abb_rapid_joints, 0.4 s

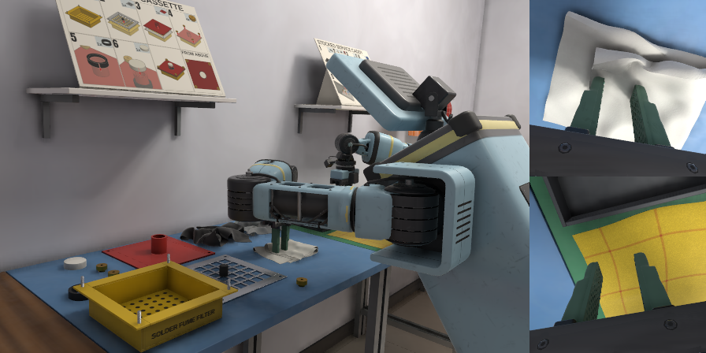R joints 131 50 -88 97 -84 98 -133, 543 -285 103, -1 -1 -100, 0 -100 1, 34. L joints 121 18 -88 87 88 -91 70, 542 48 18, -1 0 -100, 1 -100 0, 28. Torso joints 303. Base. Camera -237 998 410, 66 -74 -15, -74 -67 4
T_ROB_R: MoveAbsJ [131.2,49.8,-87.8,96.7,-84.3,97.9,-132.7], vmax, fine, tool0;
T_ROB_R: g_MoveTo 33.9;
T_ROB_L: MoveAbsJ [121.1,17.9,-88.1,87.4,87.7,-90.9,70.2], vmax, fine, tool0;
T_ROB_L: g_MoveTo 28.4;
Set_torso [302.7];
Set_base [0.0,0.0,0.0];

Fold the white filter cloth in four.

T_ROB_L: MoveAbsJ [120.9,17.9,-88.2,87.4,87.6,-90.8,70.2], vmax, fine, tool0;
Set_base [-0.2,0.2,0.0];
